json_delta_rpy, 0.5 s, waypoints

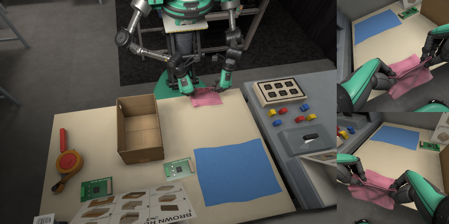R 513 -53 870, -22 48 -85, 96 -2 -26, 0, tips 16 40 124, 22 51 126, 6 49 125, -13 47 122, -27 49 110. L 509 60 860, -26 -31 -91, -96 1 27, 0, tips 16 -44 124, 22 -54 127, 2 -47 125, -13 -47 122, -27 -49 109. Base. Camera 1118 -307 1711, -50 9 -86, 17 99 0

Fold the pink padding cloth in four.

{"right": {"position": {"x": 18.6, "y": 0.5, "z": -15.0}, "rotation": {"roll": 0.4, "pitch": 6.1, "yaw": -0.4}, "thumb": {"thumb_x": 5.2, "thumb_y": 39.4, "thumb_z": -23.0}, "index": {"index_x": -3.1, "index_y": -24.6, "index_z": -12.3}, "middle": {"middle_x": -1.1, "middle_y": -11.2, "middle_z": -6.3}, "ring": {"ring_x": 0.0, "ring_y": 0.5, "ring_z": 0.0}, "little": {"little_x": -0.1, "little_y": 0.7, "little_z": 0.0}}, "left": {"position": {"x": 17.8, "y": 0.4, "z": -15.1}, "rotation": {"roll": 0.5, "pitch": 5.9, "yaw": 0.2}, "grip": 0.01, "thumb": {"thumb_x": 4.7, "thumb_y": -37.7, "thumb_z": -22.7}, "index": {"index_x": -4.2, "index_y": 27.0, "index_z": -13.0}, "middle": {"middle_x": 3.2, "middle_y": 10.2, "middle_z": -6.0}, "little": {"little_x": 0.0, "little_y": -0.7, "little_z": 0.0}}}
